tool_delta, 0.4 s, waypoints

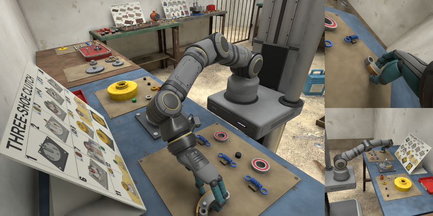R 69 388 239, 10 98 -16, 53 -19 -83, 31, tips 13 18 104, 20 61 105, 6 61 106. Base. Camera 405, -4 54 84, 100 8 0

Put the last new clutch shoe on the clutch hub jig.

R500500500500500500490t500505500i500496500m500494499 B500500500
